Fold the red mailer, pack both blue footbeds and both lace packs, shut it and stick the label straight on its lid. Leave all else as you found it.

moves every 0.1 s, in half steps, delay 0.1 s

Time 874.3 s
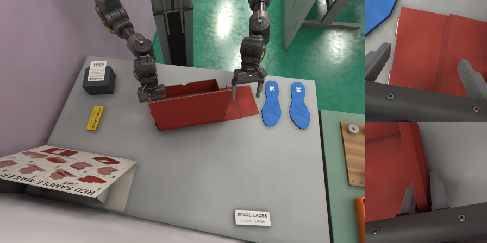C566 R461697345506589454401500487013e420645435 L559694360501586449401495490100e575641462

R496530497494502501500
hold
hold
R497522495
R497514495492502501487
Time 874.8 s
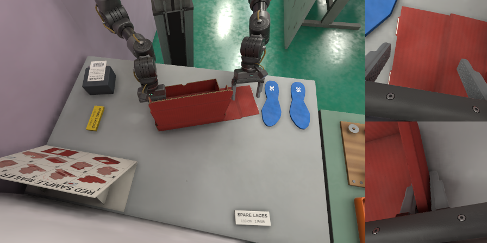C566 R461697345506589455401501487012e420645435 L559694360501586449401495490100e575641463

hold
hold
hold
hold
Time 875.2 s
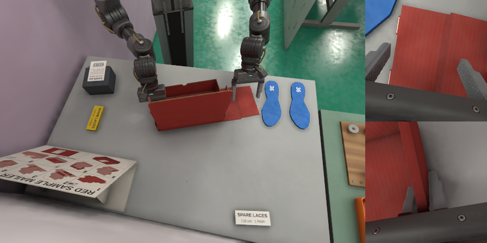C566 R461697345506589455401500487009e420645435 L559694360501586449401495490100e575641463

R499518496
R499522496
R499526496
R499530496
R499534496
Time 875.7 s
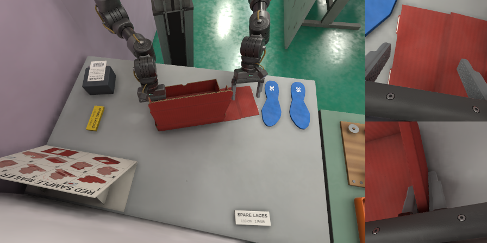C566 R461697345506589455401500487009e420645435 L559694360501586449401495490100e575641463

R499538496492502501510
R497538495492502501504
hold
hold
